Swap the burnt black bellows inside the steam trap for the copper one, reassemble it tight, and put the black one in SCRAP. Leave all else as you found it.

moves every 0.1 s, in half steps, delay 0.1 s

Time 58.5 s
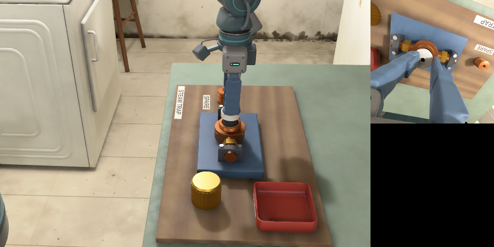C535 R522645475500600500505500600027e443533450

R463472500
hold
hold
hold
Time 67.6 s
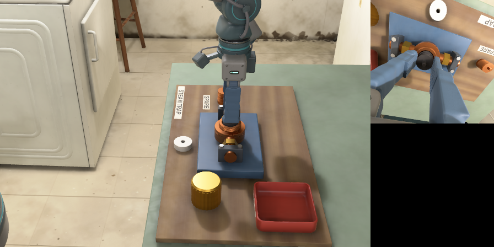C535 R522648474500600501505499600032e444534449

R520464448
R531482418500500500500
R539500401
R542510392
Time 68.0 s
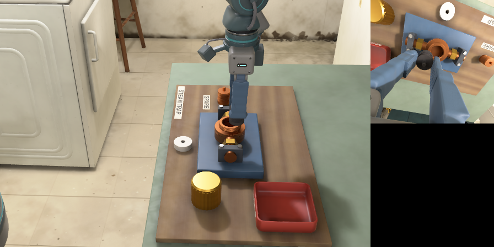C535 R526642462500600501505499600032e445533441

R544510391
R541510390
R539512391
R539518395
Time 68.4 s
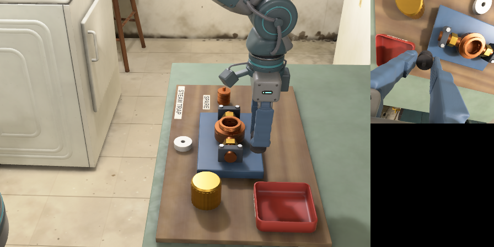C535 R534645443500600501505499600032e450537433

R535528407
R522540439
R509544470
R500528494
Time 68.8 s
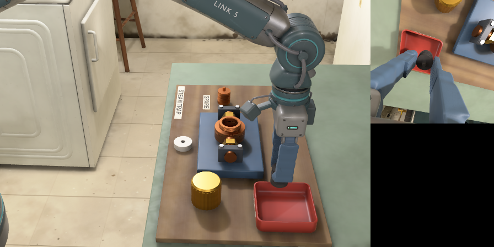C535 R542651425499600501505499600032e455546424

R497508499
R498496501
hold
hold
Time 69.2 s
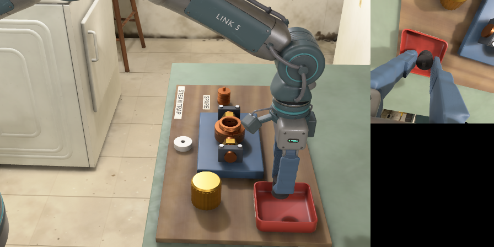C535 R542655424500600500505500600032e456548424

R498510501
R497524499
R497534499
R497532499
R496524500
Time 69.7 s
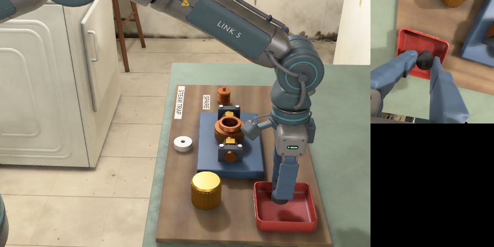C535 R542659424500600500505500600032e457551424

R496516500
R497508499
R497502499500500500511
R498500501
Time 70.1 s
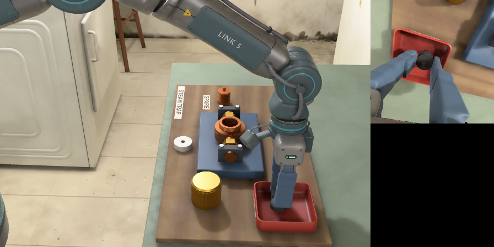C535 R542663424500600500505500600032e458553424

hold
hold
hold
hold
R497476503
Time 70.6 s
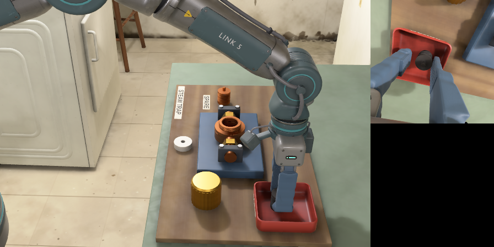C535 R542664424500600500505500600043e458553424

R496452506
R496424512
R493414520
R487430551
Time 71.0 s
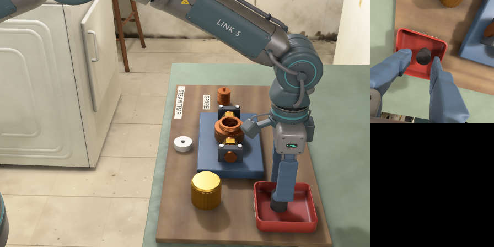C535 R542656425500600500505500600043e456548425

R479456580500500500500
R477482601
R477492607
R475500608
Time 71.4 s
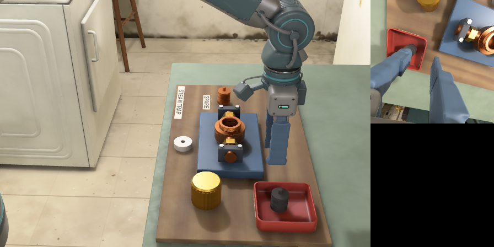C535 R539646439500600500505500600043e452541432

R475500606
R474498604
R475498606500500500503
R475498606
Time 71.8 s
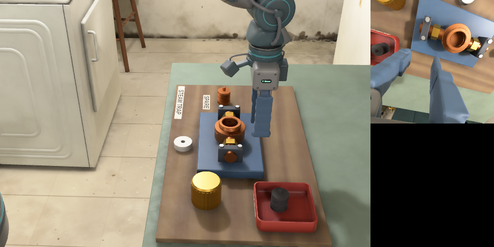C535 R535646461500600500505500600043e450541443

R475500606
R476498603
R476498603
R476498605
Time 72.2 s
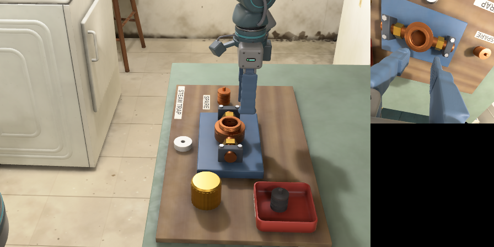C535 R529647486500600499505501600046e447543457

R475498606
R475498606
R476500603
R477510596
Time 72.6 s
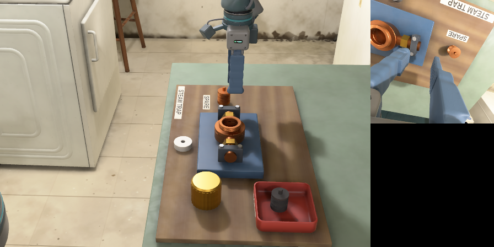C535 R526647505500600499505501600046e446547465

R480520586
R484532556
R491538525
R496526502
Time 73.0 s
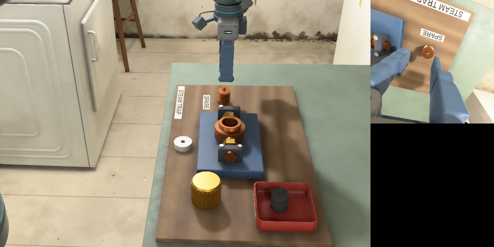C535 R522652523500600499505501600046e445558475

hold
hold
hold
R497496499
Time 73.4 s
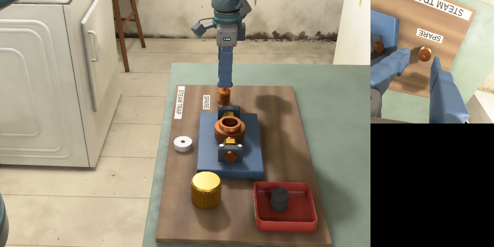C535 R522655523500600500505500600046e445558475

R497504499
R497520497
R497534497500500500497
R498538494
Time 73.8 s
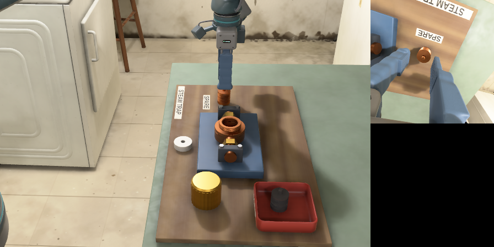C535 R522657523500600500505500600046e445559475

R498530494
R497522493
R497512493
hold
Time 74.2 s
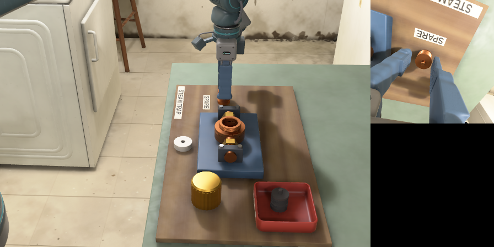C535 R522664522500600500505500600043e446563476

hold
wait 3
R497496497
hold
hold
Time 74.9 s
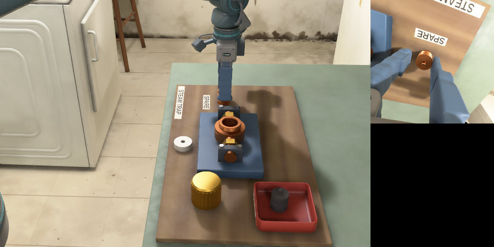C535 R522664522500600500505500600043e447563476

R497496497502500499485
hold
hold
hold
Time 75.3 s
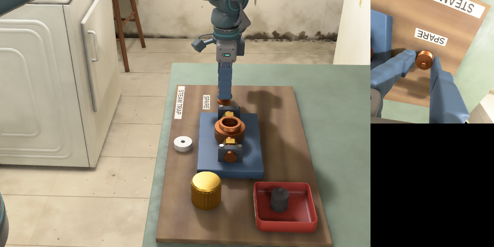C535 R522664522500600501505499600032e447562475

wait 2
R495484498500500500496
R495462498
R496432495
R498406490
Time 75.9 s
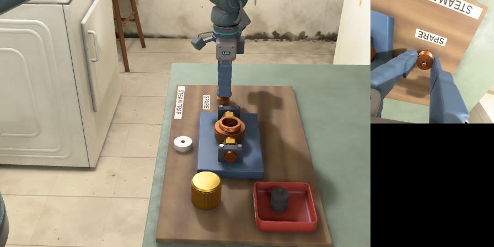C535 R522661522500600500505500600032e446560475

R498402470
R498416438
R497444408
R496470391
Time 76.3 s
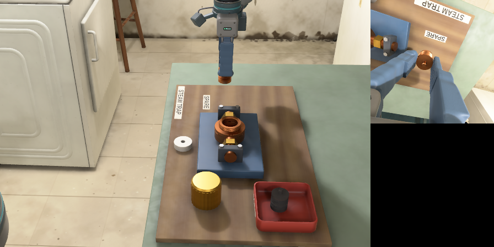C535 R522644516501600501505499600032e443548470

R496490385
R497498382
R497498384
R498496386
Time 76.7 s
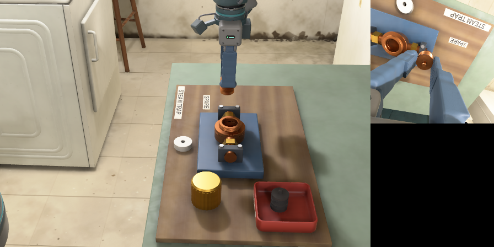C535 R521641494500600501505499600032e442536458

R497504404
R497518436
R496522469
R498514490
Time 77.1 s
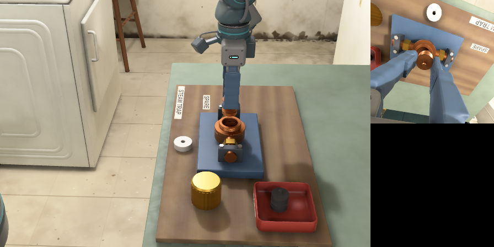C535 R521643475500600501505499600032e442531449

hold
R497496497
hold
hold
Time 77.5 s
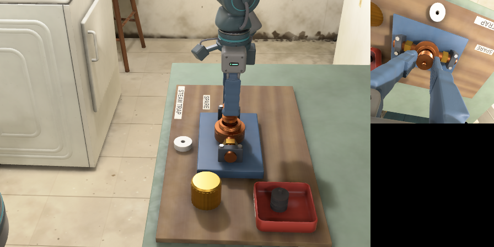C535 R521645474500600500505500600032e443532449

R499504498
R499514498
R499522498
R497524499
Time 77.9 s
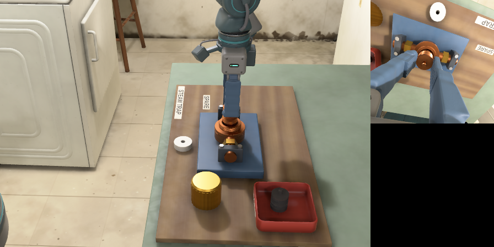C535 R522646474500600500505500600032e443533449

R497520497500500500505
R497514497
R497506497
hold
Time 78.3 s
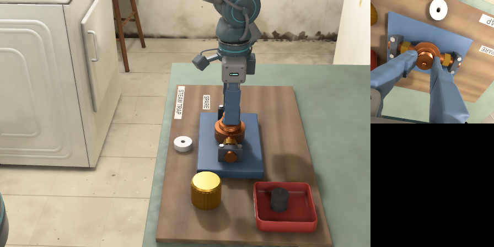C535 R522651474500600500505500600031e445535449

hold
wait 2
R497498499500500500511
hold
hold
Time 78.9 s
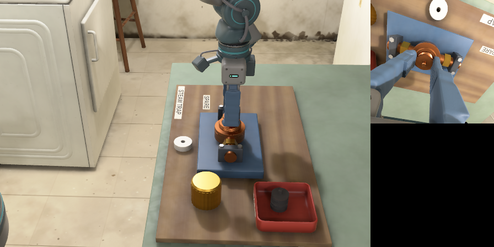C535 R522652474500600500505500600041e445535449

R497496499
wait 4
R496476502
R492456506500500500506
R458454509
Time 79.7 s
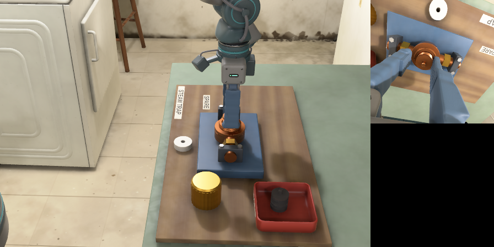C535 R522651474500600500505500600043e444535450

R417474509500500500510
R391498508
R391518508
R414550506
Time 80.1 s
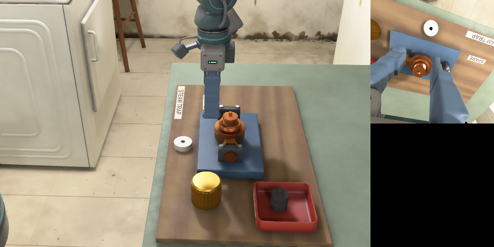C535 R506646476501600500505500600053e433522450

R441572503
R470576500
R488558498500500500500
R495530498
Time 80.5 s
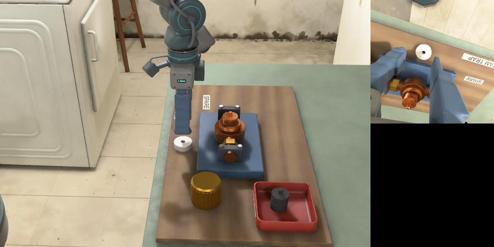C535 R496658477500600500505500600053e435524453

hold
hold
hold
R499498498
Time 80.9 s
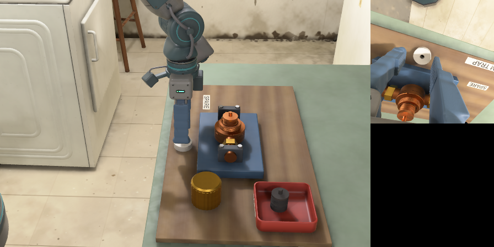C535 R495662477500600500505500600053e436526453

hold
hold
R499498498
hold
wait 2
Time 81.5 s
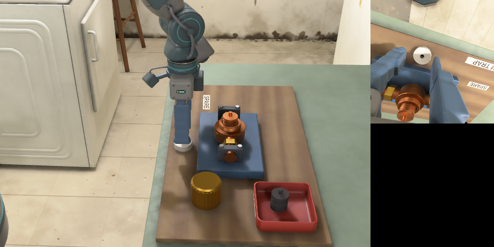C535 R496662477500600500505500600053e436527453

R497516499
R498532496
R498536494
R499524492
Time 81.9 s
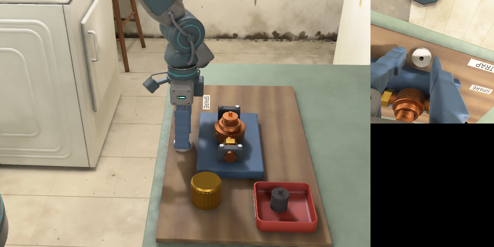C535 R496667477500600500505500600053e438529454

R497510493
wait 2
R497498499
hold
R497498499500500500483
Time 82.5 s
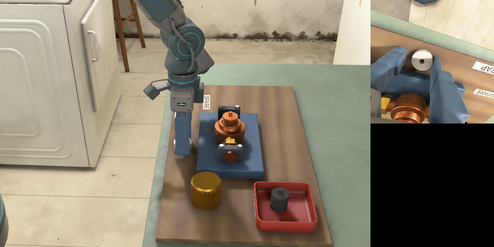C535 R496669476500600500505500600053e440531454

hold
hold
hold
R497486499
R497466499500500500494
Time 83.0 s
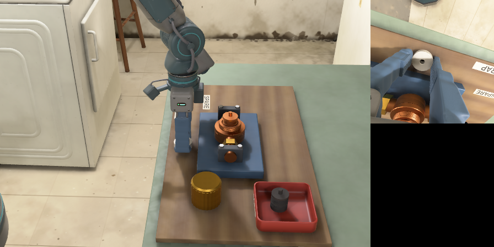C535 R496669476500600500505500600041e440531454

R499438498
R498414496
R505400496
R516396498
